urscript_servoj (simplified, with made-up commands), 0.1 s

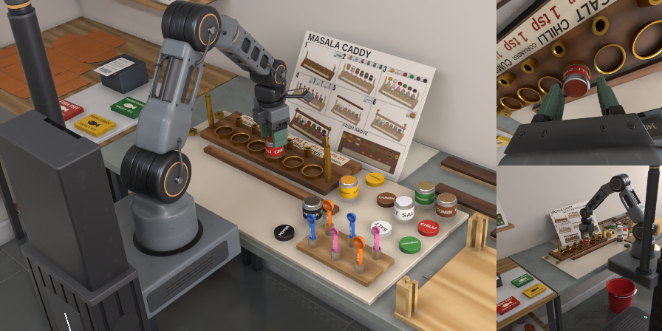R joints -10 27 109 0 43 27, 488 73 100, 1 0 -100, -30 -95 0, 55. Torso joints 504. Base. Camera -668 -1101 1096, 56 62 -55, 70 -71 -9
servoj([-0.1673, 0.4794, 1.9110, 0.0011, 0.7445, 0.4705])
rq_move(106)
set_torso([0.504])
set_base([0.000, 0.000, 0.0000])

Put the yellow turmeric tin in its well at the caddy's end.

servoj([-0.0921, 0.3855, 1.9877, 0.0035, 0.7622, 0.2681])
set_base([0.000, 0.000, 0.0003])
